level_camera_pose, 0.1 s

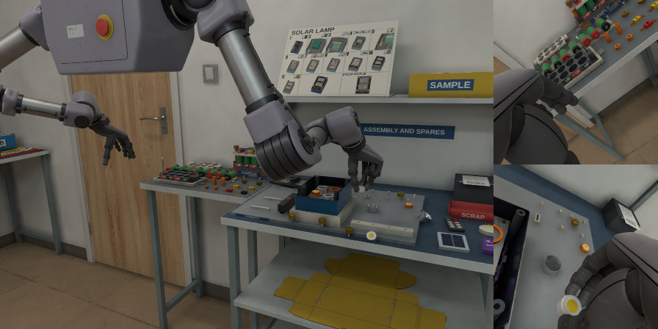R 319 323 1033, 0 100 1, 80 0 61, 18, tips 15 31 124, 22 64 125, 5 62 125, -12 43 56, -28 40 50. L -460 273 1282, 0 100 0, -48 0 -88, 96, tips 15 12 123, 26 -105 124, 5 -106 125, -16 -106 122, -40 -102 103. Base. Camera 451, -1 23 97, 100 3 0
R580581508500600501580500561018t500500500i500500500m500500500r500500500l500500500 L385568571500600500452500412096t500500500i500500500m500500500r500500500l500500500 B500500500

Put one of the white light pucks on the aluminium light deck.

R570578518499600501582500557003t501511497i500495499m500495498
